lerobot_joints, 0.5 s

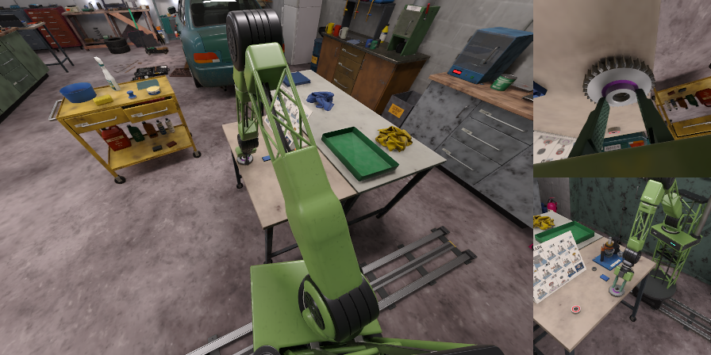R joints -17 49 117 0 -16 0, 857 238 25, 48 14 -87, -28 96 0, 43. Torso joints 676. Base. Camera 17 186 793, 64 -7 -76, -11 -99 0
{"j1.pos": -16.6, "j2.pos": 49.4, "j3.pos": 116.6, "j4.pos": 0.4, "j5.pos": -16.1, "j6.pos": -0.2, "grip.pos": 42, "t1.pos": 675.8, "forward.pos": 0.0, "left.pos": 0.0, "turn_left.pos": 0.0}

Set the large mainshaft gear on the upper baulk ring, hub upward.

{"j1.pos": -16.5, "j2.pos": 47.9, "j3.pos": 117.0, "j4.pos": 0.1, "j5.pos": -15.0, "j6.pos": -0.1, "grip.pos": 30, "t1.pos": 676.1, "forward.pos": 0.0, "left.pos": 0.0, "turn_left.pos": 0.0}
